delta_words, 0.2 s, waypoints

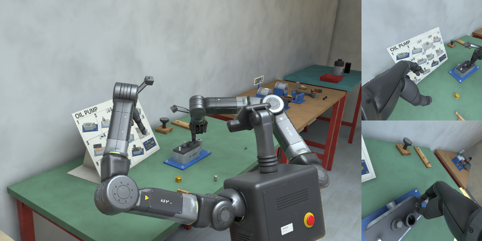R 93 632 1549, 1 100 0, 15 -1 99, 2, tips 14 34 125, 16 58 125, 6 45 63, -11 42 56, -22 42 51. L -136 454 1200, 38 87 33, 66 -1 -75, 70, tips 15 -4 125, 24 -89 126, 6 -89 126, -10 -40 66, -22 -39 60. Base. Camera 714, 2 33 94, 100 -5 0

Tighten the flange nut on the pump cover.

R up 1 tipnear 1 ccw 4 open 1t500499500i500501500m500500500r500500500l500500500 L right 0 open 1t500501500i500500500m500500500r500500500l501499500 B500500500
